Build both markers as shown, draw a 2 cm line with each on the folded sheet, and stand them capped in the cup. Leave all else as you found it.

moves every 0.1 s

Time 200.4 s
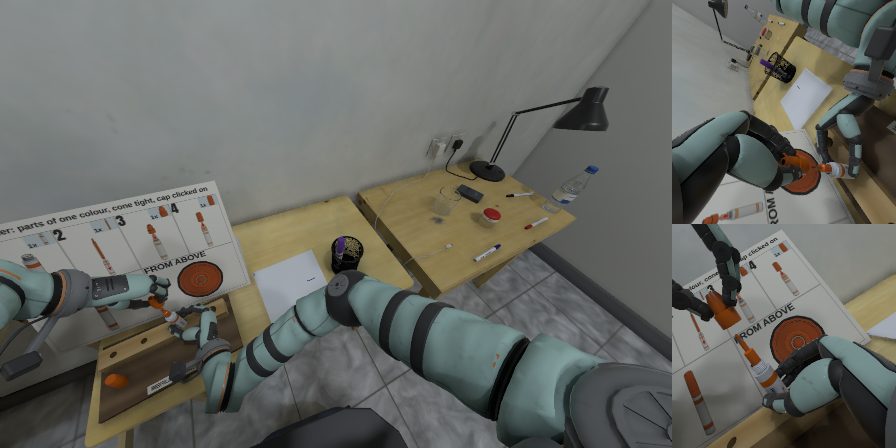C548 R421636295404524516516500599016t513524605i518553606m503553606e514589290 L420609295488598517419500441009t512472604i518450605m503451605e370557213

Rt502521492i499489495m500494497
Rt502519493
Ri500488496m501493498
Rm501492497
hold
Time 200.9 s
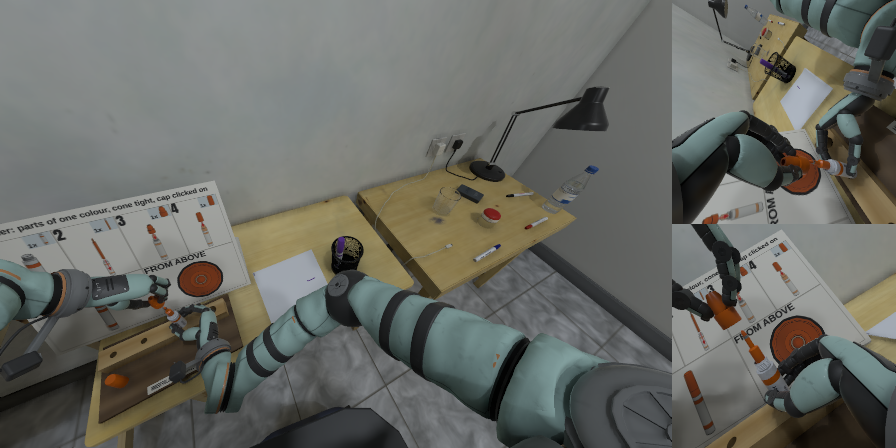C548 R421636295404524516516500599013t513527604i518553605m504553605e514589290 L420609295488598517419500441009t512472604i518450605m503451605e370557213

hold
L504502498498500502500
L507506498497500503500
L506511499498500502500
L502514499t501492498
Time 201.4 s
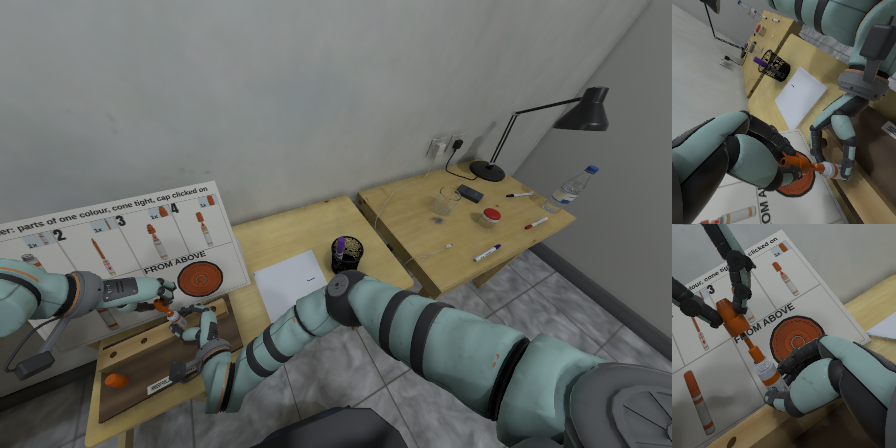C548 R421636295404524516516500599013t513526604i519552605m504553605e514589290 L421613295485598514419496442009t512472604i518450605m503451605e371559215

L500516499500500501500
L500515499
L501510499
L501507499
L501505500
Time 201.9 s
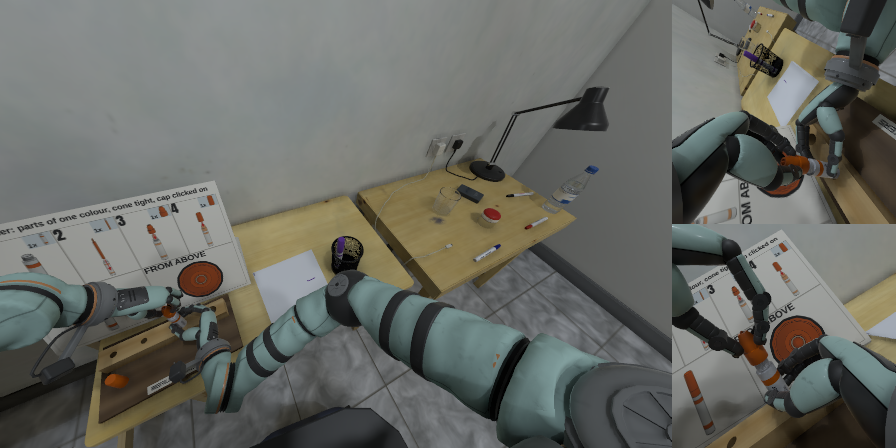C548 R421636295404524516516500599013t513526604i519552605m504553605e514589290 L421620295484598514419495442009t512472605i518450605m503451605e371564215

L501504500
hold
hold
L500499499499514500500t501490497i499505499
L500500499498529500500t501489497m501504499
